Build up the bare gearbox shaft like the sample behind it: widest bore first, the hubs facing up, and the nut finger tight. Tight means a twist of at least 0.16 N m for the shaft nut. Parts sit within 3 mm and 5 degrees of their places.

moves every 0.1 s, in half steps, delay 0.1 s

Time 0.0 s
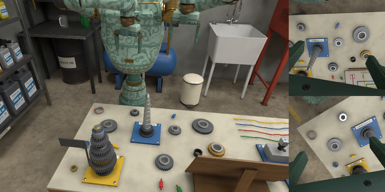C534 R480592482500600500593500463110e409535490 L546577478500600500593500463110e608531517

hold
B500498505
B499494518
B498489535
L499498504 B497485550
R499498504 B497481560
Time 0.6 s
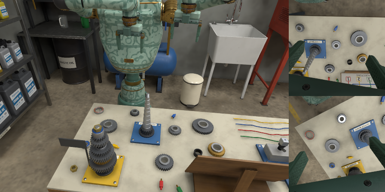C534 R483592483500600501596500471110e411535486 L549577484500600500595500470110e608531525

B497480564
B496480563
B497482557
B498486545
B498491529
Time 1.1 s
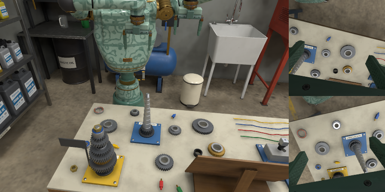C534 R492592488500600500600500493110e420535475 L556577504500600499600500492110e604531557

hold
hold
B500500500
R500502500 L500502500
R499512502e500504500 L499512502e502518497
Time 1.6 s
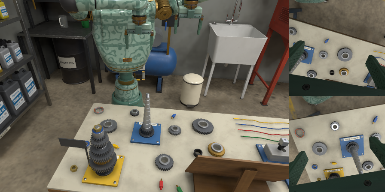C534 R493592489500600500600500496110e423535473 L556577507500600500600500496110e602531564

R500524500e500512500 L500524500e504536493
R501534498e501522498 L501534498e505548491
R501542498e501532494 L501542498e506554490
R498548499e502536492 L498548499e508556491
R499546502e502534492 L497544501e505550491
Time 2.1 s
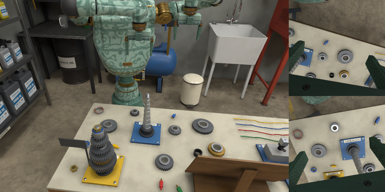C534 R493601489500600500600500496110e423540472 L556586507500600500600500496110e603541562

R499540502e502532492 L499540502e504546493
R500532500e501530494 L500534500e503540495
R500534500e502532492 L500534500e504544493
R499532502e502532492 L500532500e504542493
R499530502e501528494 L500530500e503538495
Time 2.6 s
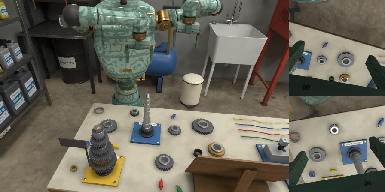C534 R493612488500600500600500496110e424549470 L556597507500600500600500496110e604554560

R499534502502500501500e502532492 L499534502e502544492
R500540500e503538490 L499540502e505550491
R500536500e503534490 L500536500e502542492
R500534500e501532491 L500536500e504542493
R499532502e501530491 L499532502e504542493
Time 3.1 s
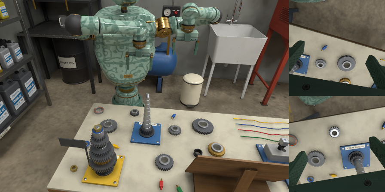C534 R493622488499600501600501496110e425558468 L556607507500600500600500496110e606566559

R499530502e502530492 L500530500e502538492
R500532500e503532490 L500532500e500534496
R500540500e504538489 L499540502e501534498
R499536502e503534490 L499534502e500528500
R501532503e503530490 L499532502e499524502
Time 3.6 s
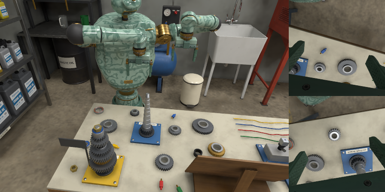C534 R493631488499600501600501496110e426567465 L556617507500600500600500496110e607576558

R501532503e503532490 L497534501e499526502
R499530502e503532490 L498534499e499530497
R499522502498500499500e502524492 L499526497502500501500e500530493
Re503506499 L501512498
L500502500
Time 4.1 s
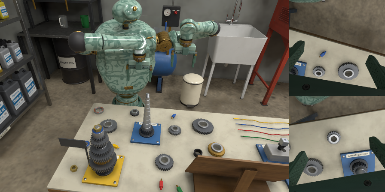C534 R493639489500600500600500496110e427575462 L556625506500600500600500496110e607584558

hold
R499502502 L499502502
hold
R499500502500500500474 L500500500501502498472
R485508498503506495500 L506502485500514493500
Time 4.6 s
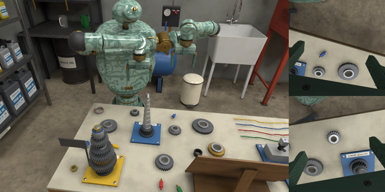C534 R493639489500600500600500496110e427575463 L556625506500600500600500496110e607584557

R465520493509512489500 L514506464496532484500e497490466
R444532488514520485500 L523516437497552473500e494492439
R430540484516526481500 L528526417500568465500
R421544484518528481500 L530538409503574463500
R419544485520528482500 L531546412507574460500
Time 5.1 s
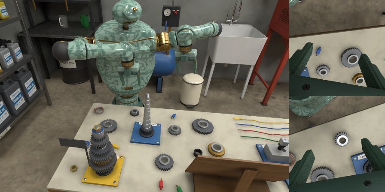C534 R480646486514599509597489479084e409584458 L562629491521598495586480454082e605581545

R420544483521526484500 L532554414512570460500
R420544483521526484500 L528560417514566460500
R420544483523526485500 L527568423516562461500
R419542485523526485500 L525572426519558460500
R420544486524524486500 L526574432522554462500
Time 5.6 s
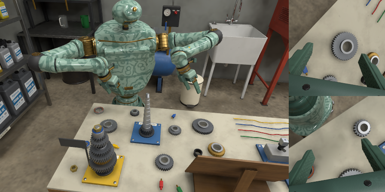C534 R459658482533591523586481452084e372602466 L569646468549586487532468411082e599586523

R421546484526524487500 L523578437524550463500
R421546484528524488500 L523582441527546462500
R420546486530524488500 L523584446527544462500
R424550488532526489500 L521576457524536468500
R428552488535526488500 L516560470520528474500
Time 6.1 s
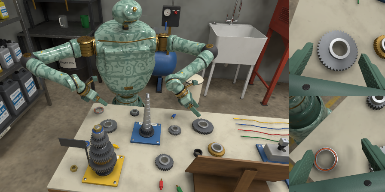C534 R438670477552578536569487429084e348612489 L575669452569570481483491402082e591602506

R441544491534522490500 L510536483512516484500
R455534494527516493500 L503512495504506493500
R473520498516510496500
R490508501
L502500501
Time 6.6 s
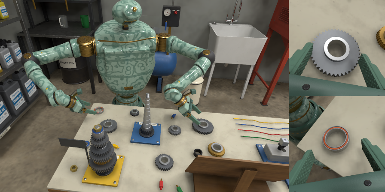C534 R426679475564564544557500418084e344615497 L576675449574564479473501404082e588609502

hold
hold
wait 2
R502498501
hold
hold
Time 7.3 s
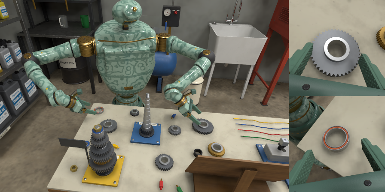C534 R426679475563564544557500418084e344615497 L577675449574564479473500404082e588609502

R520504517
R539510532 L499498502
R539522532e509504484
R526530522e513508482
R516526512
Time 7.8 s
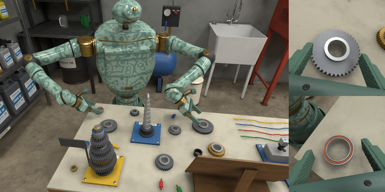C534 R433683481563564544557500418084e345616495 L577675449574564479473500404082e588609502

R508516507
L502498501
hold
R500500500499500502460
R500500500499500502460
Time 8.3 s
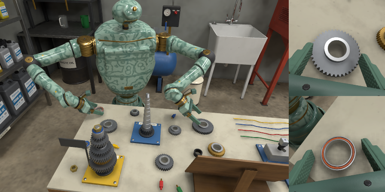C534 R434686482563564544557500418083e346617493 L577675449574564479473500404082e588609502

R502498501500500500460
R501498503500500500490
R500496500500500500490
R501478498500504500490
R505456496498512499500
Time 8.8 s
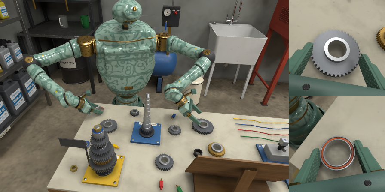C534 R434685482563564543556501417059e346617493 L577675449574564479473500404082e588609502

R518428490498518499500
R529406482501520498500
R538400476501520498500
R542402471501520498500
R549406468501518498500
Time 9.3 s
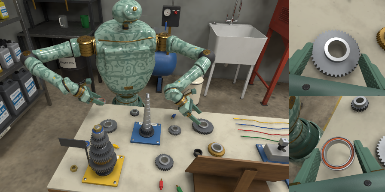C534 R441663477569565532542500409054e343612497 L577675449574564479473500404082e588609502

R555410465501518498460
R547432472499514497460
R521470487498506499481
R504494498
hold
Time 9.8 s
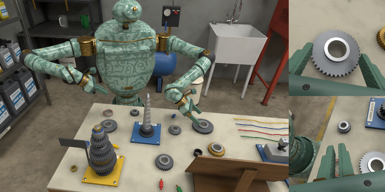C534 R451647471572565524531500405008e347609491 L577675449574564479473500404082e588609502

hold
hold
R489520503500502500540
R478544506500504500540
R468562507500506500540
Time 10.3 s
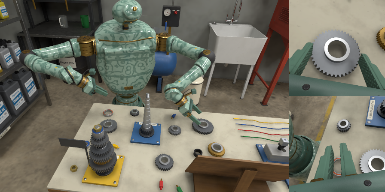C534 R449651471573565523530500405028e346609492 L577675449574564479473500404082e588609502

R461574507500508500540
R461582507500508500531
R467582509500508500500
R478568510499508502500
R487552506499506502500
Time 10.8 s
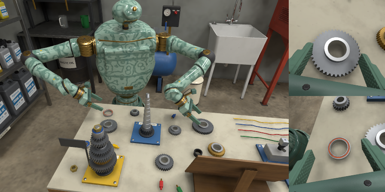C534 R440671473575564518523500403084e342613500 L577675449574564479473500404082e588609502

R495528504
hold
R499500502
hold
R503502502
R526514504
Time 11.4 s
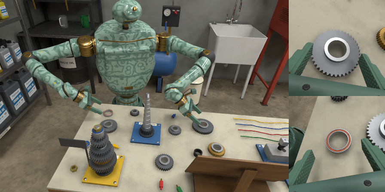C534 R439676473575564516521500402084e342614501 L577675449574564479473500404082e588609502

R544530507
R544536507
R533536508e521518468
R519526507
R510514503
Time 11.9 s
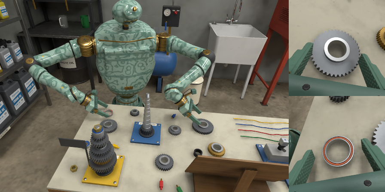C534 R448684475575564517522500402084e347619493 L577675449574564479473500404082e588609502

R503506502
hold
hold
R500498500500500500460
R500498500500500500460
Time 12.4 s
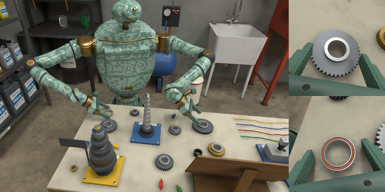C534 R450686475575564516521500402084e348620491 L577675449574564479473500404082e588609502

R500500500500500500460
R499500502500500500490
R499496502500500500490
R500480500500502500490
R504458498
R510432494500504500500
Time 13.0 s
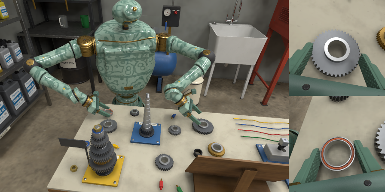C534 R450684475575564516521500402059e347620492 L577675449574564479473500404082e588609502

R516412489500506500500
R522404483500508500500
R530404481501508498500
R538406476499506497500
R541410470499506497500e523472465
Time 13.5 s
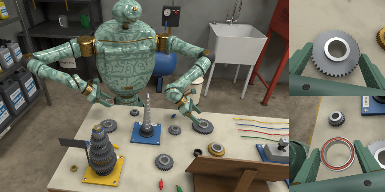C534 R454662472575565512515500401059e347613491 L577675449574564479473500404082e588609502

R544414468501506498500
R548418466500506500500
R554422464498506499500
R557426459498506499500
R560432457499508497500
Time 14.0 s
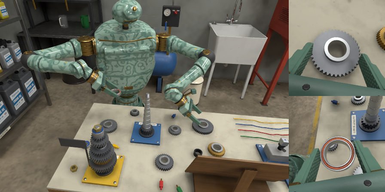C534 R466640463576565508510500400059e356606479 L577675449574564479473501404082e588609502

R563436456499508497500
R565440452498508499500e563462456
R567446449498508499500
R572456449500508500500
R574464446500508500500
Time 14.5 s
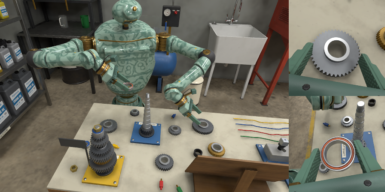C534 R484623450576565503503500400059e373597466 L577675449574564479473500404082e588609502

R576476442498508499500
R575486444497508498500
R561498455498508499500
R544504468
R522504483
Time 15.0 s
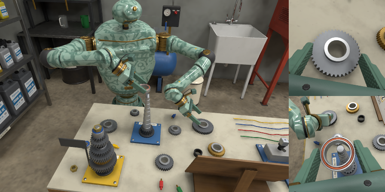C534 R503617435576565498497501400059e394593458 L577675449574564479473500404082e588609502

R506502494498502499500
hold
hold
hold
hold
R497498501
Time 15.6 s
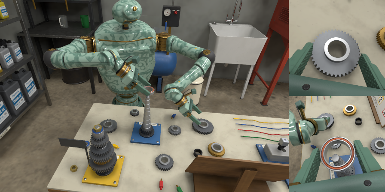C534 R507618433576564497495500400059e397594457 L577675449574564479473500404082e588609502

hold
R497498501
hold
hold
hold
R501518510
